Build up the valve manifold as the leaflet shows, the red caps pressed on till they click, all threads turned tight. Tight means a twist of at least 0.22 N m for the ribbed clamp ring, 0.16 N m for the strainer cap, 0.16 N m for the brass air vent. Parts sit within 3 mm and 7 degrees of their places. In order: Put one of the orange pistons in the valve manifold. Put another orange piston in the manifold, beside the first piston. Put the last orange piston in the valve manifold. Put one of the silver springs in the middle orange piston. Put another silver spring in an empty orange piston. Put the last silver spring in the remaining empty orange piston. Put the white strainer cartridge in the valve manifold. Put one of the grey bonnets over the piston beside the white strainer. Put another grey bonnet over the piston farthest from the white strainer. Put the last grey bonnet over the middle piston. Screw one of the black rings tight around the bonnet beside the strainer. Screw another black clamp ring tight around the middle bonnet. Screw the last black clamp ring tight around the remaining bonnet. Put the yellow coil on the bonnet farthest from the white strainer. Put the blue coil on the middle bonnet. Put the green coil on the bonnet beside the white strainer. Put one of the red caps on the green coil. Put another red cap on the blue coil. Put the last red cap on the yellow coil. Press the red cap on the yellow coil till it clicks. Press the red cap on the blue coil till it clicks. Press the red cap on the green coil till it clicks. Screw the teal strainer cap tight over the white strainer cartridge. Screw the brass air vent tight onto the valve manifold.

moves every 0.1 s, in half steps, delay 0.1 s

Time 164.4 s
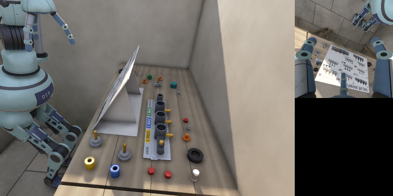C533 R416545402500600500516500599142t500418647i571541647m429541647e360470467

hold
B503499501
B512495503
B524490506
B535486509
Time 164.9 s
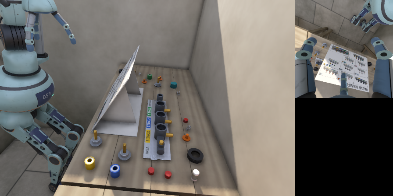C533 R419545401501600499515501599142t500418647i571541647m429541647e362470466

B545482512
B552479514
B557478515
B559477515
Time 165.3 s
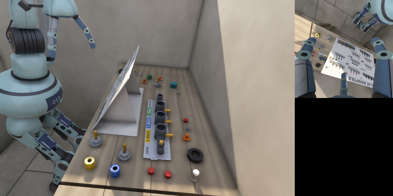C533 R440545392500600499512500599142t500418647i571541647m429541647e378470456

B559477515
B557477515
B551479514
B544483512
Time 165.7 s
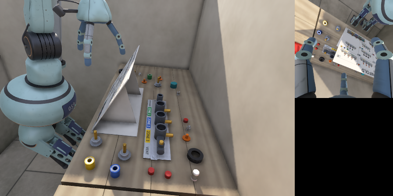C533 R467545382500600500507500600142t500418647i571541647m429541647e402470443

B535487510
B524490507
B512495503
hold
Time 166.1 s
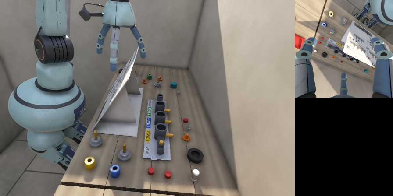C533 R483546377500600500505500600142t500418647i571541647m429541647e418470436

hold
hold
hold
hold
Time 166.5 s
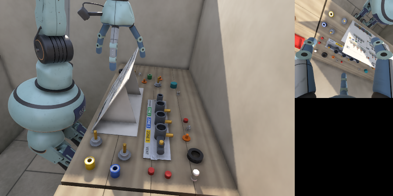C533 R482545377500600500505500600142t500418647i571541647m429541647e418470436

hold
R499500503t500501500i499500500m501500500
R501500508t500512500i490494500m510494500
R504500520
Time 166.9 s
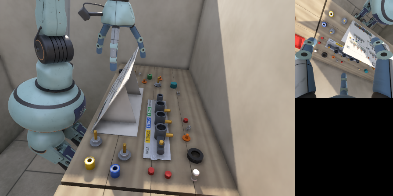C533 R482545378500600500505500600142t500419647i570541647m430541647e418470436

R508502540t500511500i491495500m509495500
R513502559t500507499i491495499m509495499
R515502574t500506500i491495500m509495500
R516502582t500505500i491495500m509495500
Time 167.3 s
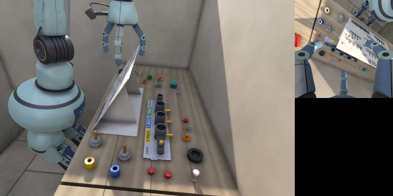C533 R484546387500600499505501600117t500433647i557533647m443533647e415469438

R515504586t500506500i490494500m510494500
R515504586t500507500i490494500m510494500
R517502586t500508500i490494500m510494500
R517502586t500508500i490494500m510494500
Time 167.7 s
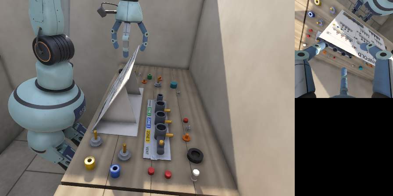C533 R488546406500600499505501600094t500441647i546526647m454526647e408469438

R518504588t500508500i490494500m510494500
R518504588t500508500i490494500m510494500
R517504586t500508500i489494500m511494500
R518506588t500511500i489494500m511494500
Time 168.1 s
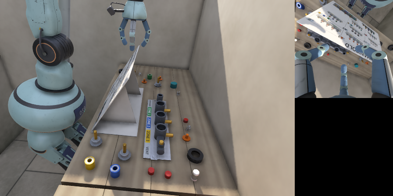C533 R491547425500600499505501600071t500450647i535520647m465520647e406469434

R518506588t500512500i489494500m511494500
R517506586t500512500i490494500m510494500
R517508586t500512500i495497500m505497500
R517510586t500513500i496498500m504498500
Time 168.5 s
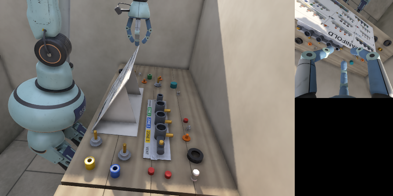C533 R495548444500600499505501600043t500464647i523513647m477513647e409469431

R520512587t500502500i496498499m504498499
R520514587t500508497i488493495m512493495
R517516586t500503499i497498499m503498499
R517520586t500512497i490494495m510494495
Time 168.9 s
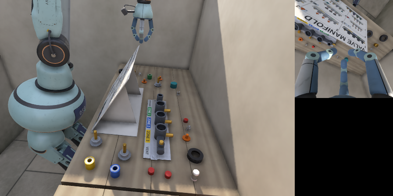C533 R499551463500600499505501600026t500473646i515509645m485509645e418470431

R518526588t500501501i506503502m494503502
R518534588t500500501
R517544586t500497502
R517554586
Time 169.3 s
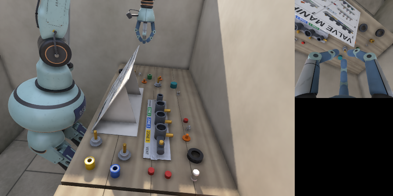C533 R503557482500600499505501600027t500477646i518510646m482510646e429472437

R517566584
R517572579
R513578564
R511582548
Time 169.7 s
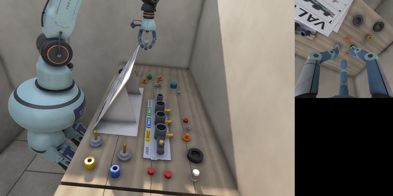C533 R506572499500600499505501600030t500476647i520511646m480511646e441477447

R507586527
R503586512
R499584503
R499584498
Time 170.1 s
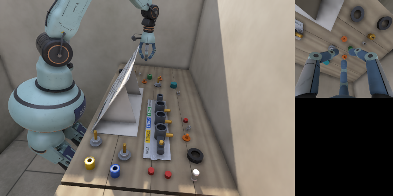C533 R507591505500600500505500600030t500476647i520511646m480511646e450482455

R499580498
R500578500
R500572500
R499566498
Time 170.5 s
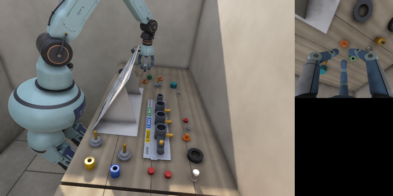C533 R507608505500600500505500600030t500476647i520511646m480511646e456488460

R499554498
R500544500
R500524500
hold
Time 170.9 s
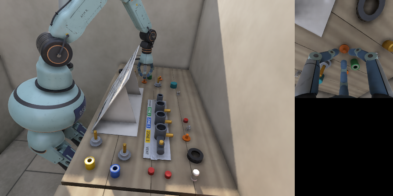C533 R507619505500600500505500600030t500476647i520511646m480511646e462493464

hold
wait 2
R501504504
R504508505
R503518503
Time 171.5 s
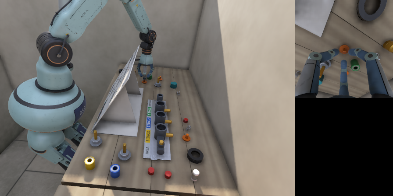C533 R508620505500600500505500600030t500476647i520511646m480511646e462494465

R503524501
R500522500
R500516500
hold
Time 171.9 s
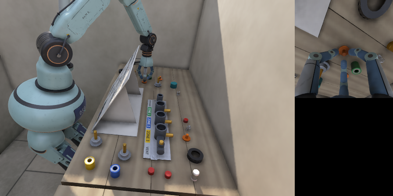C533 R508624505500600500505500600030t500476647i520511646m480511646e464496466

hold
hold
Rt500505500i496498500m504498500
hold
Rt500505500
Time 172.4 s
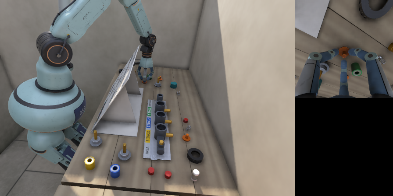C533 R508625505500600500505500600029t500477647i520511646m480511646e465497466

Rt500505500i496498500m504498500
Rt500505500i496498500m504498500
Rt500505500
Rt500505500i496498500m504498500
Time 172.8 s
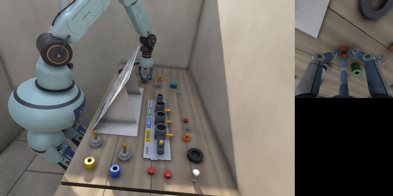C533 R508625505500600500505500600018t500484647i515509646m485509646e465497466

Rt500505500i496498500m504498500
Ri496498500m504498500
Rt500501499i499499499m501499499
Rt500505497i494496496m505497497
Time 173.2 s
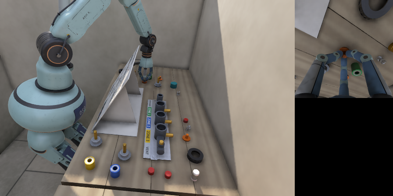C533 R508625505500600500505500600010t500489647i512507647m489507647e465497466

Rt500509495i489493493m510494494
Rt500512494i486491491m513493492
Rt500509496i489493494m510494494
R504488500t500508496i490493494m509495495
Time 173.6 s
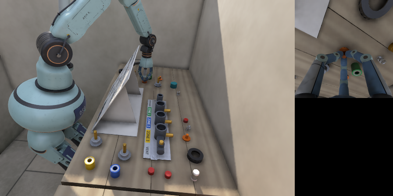C533 R508625505500600500505500600007t500490646i511507646m490506646e465497466

R513466501
R532446500
R554434500500502500500
R569432489
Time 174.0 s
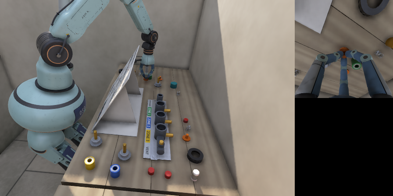C533 R511618505501600500505500600007t500490646i511507646m490506646e463495465

R576438474500502500500
R569448453
R555460433500502500500
R537472420
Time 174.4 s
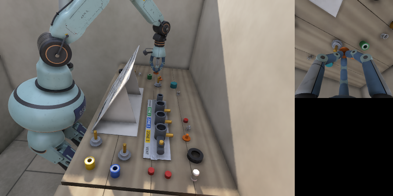C533 R526605500500600500506500600007t500490646i511507646m490506646e465494460

R523484413497504499500
R513492409
R506498409500502500500
R499504408500502500500
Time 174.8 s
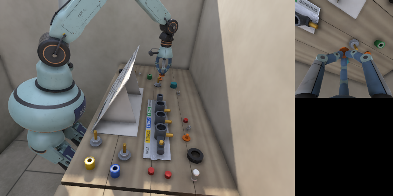C533 R532600481500600500508500600007t500490646i511507646m490506646e465491451

R498506408
R494508410498502501500
R494508410
R491510409500504500500
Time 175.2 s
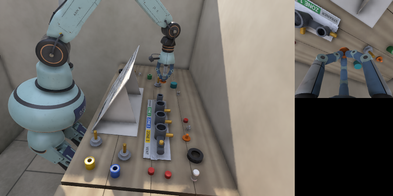C533 R532602461500600500510500600007t500490646i511507646m490506646e463488443

R489512409
R489512408
R489512409498502501500t500509495m510495494
R487512415t500508496m509496495
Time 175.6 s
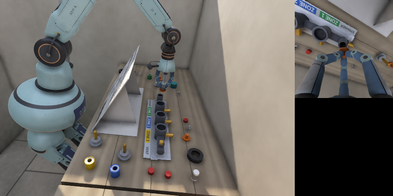C533 R530604441500600501511499599007t500490646i511507646m490506646e462487435

R489512425497502499500
R491510441
R493508462500502500500
R496506480
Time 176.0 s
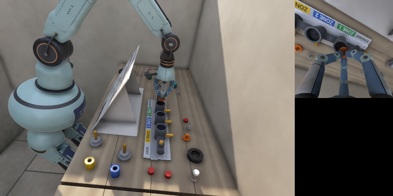C533 R527606424501600500513500599007t500490646i511507646m490506646e461487430

hold
R500500500498500501500
hold
hold
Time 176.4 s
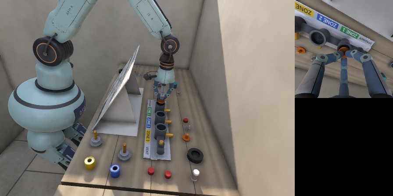C533 R527607422500600500513500599007t500490646i511507646m490506646e462487429

hold
R500504500
R500510500
R500522500
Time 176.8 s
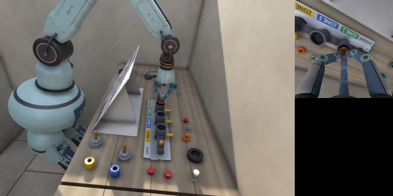C533 R527608422500600499513501599007t500490646i511507646m490506646e462487429

R500528500
R500524500
R503518501t500509495i487492492m508495496
R504514500t500511494i483491490m507495496
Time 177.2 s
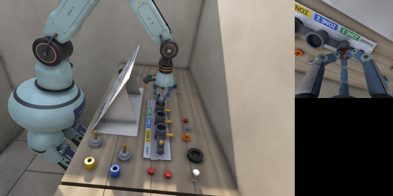C533 R526612422500600499513501599007t500490646i514506646m494505643e464489429

Rt500509495i484492491m505497498
Rt500508496i486492493m505498498
Rt501509495i485491492m507497497
Rt500506497i490494495m504499498
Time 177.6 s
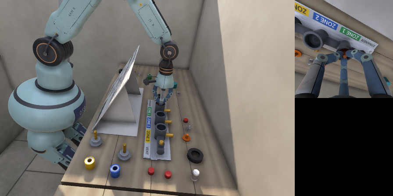C533 R527613422500600499513501599007t500490646i512507646m492505645e465490428

Rt500502499i497498498m502499499
R500500500500498500500t500499500i501500500m499500500
R500498500t500497500i503501500m498502500
R500496500t500495500i504502500m496503500
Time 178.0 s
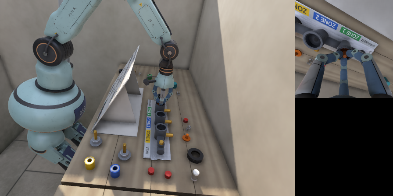C533 R527613422500600499513501599009t500488646i513508647m491505645e465489428

R500492500t500488500i509505500m490506501
R499484503500502500500i507504500
R500478511t500493500i504502500
R503478523
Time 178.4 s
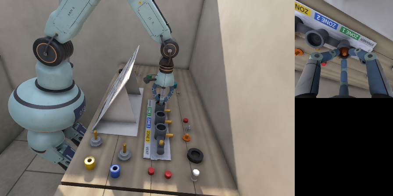C533 R527611422500600499513501599029t500477646i520512646m482510646e464489429

R505478545
R505480567
R507484586
R508486594m499500500
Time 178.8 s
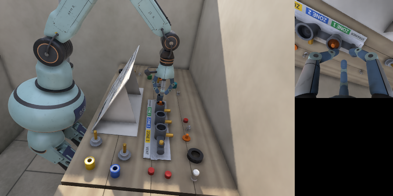C533 R528606434500600499514501599031t500477646i521512646m481511646e462487432

R509490598
R509494598
R508496600
R508496600
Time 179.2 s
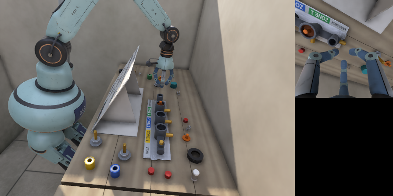C533 R530604455500600499513501599031t500477646i521512646m480511646e462488440

R508498600
R509502598
R509506598
R508508600
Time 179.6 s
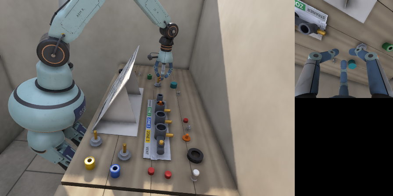C533 R532604477500600499514501599031t500477646i521512646m480511646e465491449

R508512600
R508518600
R509526598
R509534598
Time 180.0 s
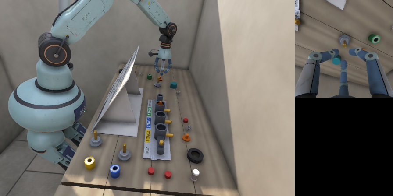C533 R533607499500600499514501599031t500477646i521512646m480511646e469498460

R508540589
R505544578
R505542554
R504536531
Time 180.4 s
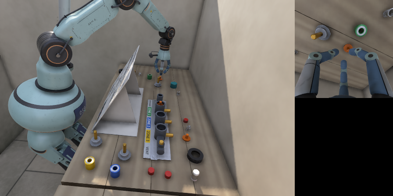C533 R535616517500600499513501599031t500477646i521512646m480511646e474509471

R502520514
R500508504
hold
hold
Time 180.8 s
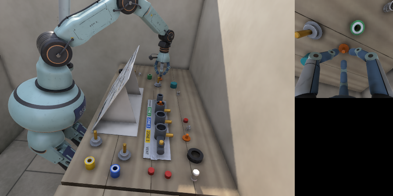C533 R535620520500600500514500599031t500477646i521512646m480511646e475514474

hold
R500510500
R498522501
R498524501
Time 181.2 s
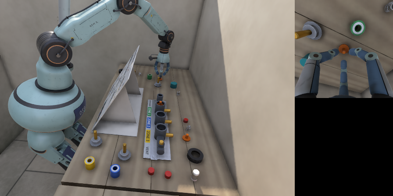C533 R535621520500600500514500599031t500477646i521512646m480511646e475514474

R500522500
R499514498
hold
hold
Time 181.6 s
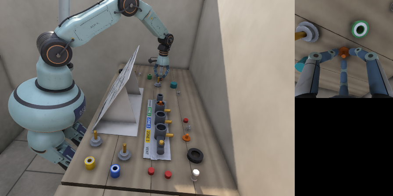C533 R535625520500600500514500599031t500477646i521512646m480511646e476516475

hold
Rt500505500i496498500m504498500
hold
Ri496498500
Rt500505500i496498500m504498500
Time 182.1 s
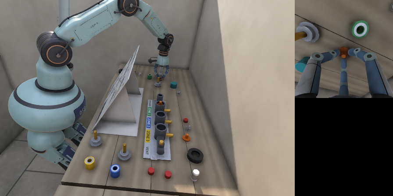C533 R535625520500600500514500599024t500481646i518510647m482510646e476516475

Rt500504500i496498500m504498500
Rt500505500i496498500
Rt500505500i496497500m504498500
Rt500505500i496497500m504498500
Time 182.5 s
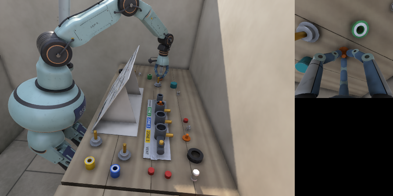C533 R535625520500600500514500599015t500486646i514508647m486508646e476516475

Rt500504500i496497500m504498500
Ri496498500m504498500
Rt500504498i494497497m505497497
Rt500509495i488493492m511494493
R500498500t500513492i483491488m516491489
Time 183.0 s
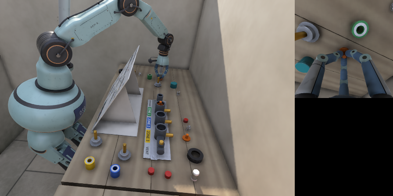C533 R535625520500600500514500599009t500489647i511506648m489506647e476516475

R501482497t500512493i484491489
R500462494
R497448477
R498440458m514492491
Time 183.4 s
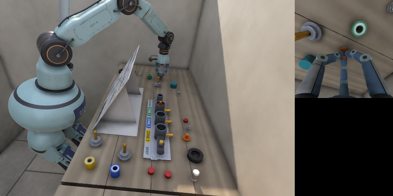C533 R535621519500600500514500599006t500490646i510506646m490506646e475513474

R495438433500500500500
R492440417
R491446409
R492456404
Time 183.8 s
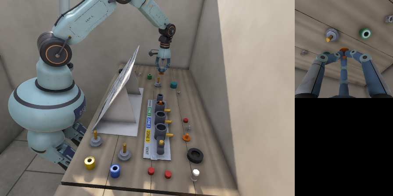C533 R534608506501600500513500599006t500490646i510506646m490506646e470502465

R493470403
R494480405
R494486405
R492490406
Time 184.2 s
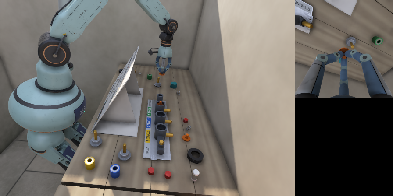C533 R532601485501600500513500599006t500490646i510506646m490506646e465492453

R492494404
R492498404
R494500405
R494502405
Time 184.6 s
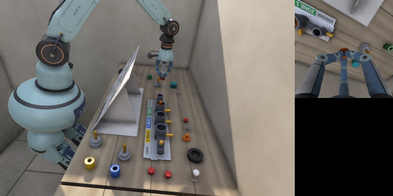C533 R530599465500600500513500599006t500490646i510506646m490506646e461487444

R492504406
R492506404
R494506405
R492508406
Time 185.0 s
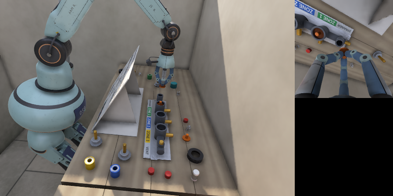C533 R529600444500600500513500599006t500490646i510506646m490506646e459485436

R492510404
R492512406
R492512406
R494514405
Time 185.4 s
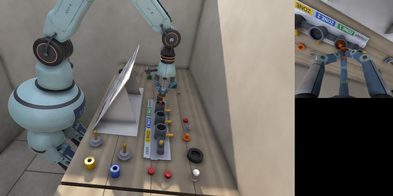C533 R527602423500600500513500599006t500490646i510506646m490506646e459485429

R493516414
R495518429
R497516449
R498512468
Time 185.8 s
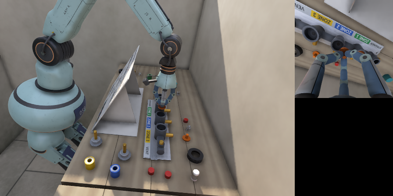C533 R526606404500600500513500599006t500490646i510506646m490506646e461487422

R498506486
hold
hold
R501500502
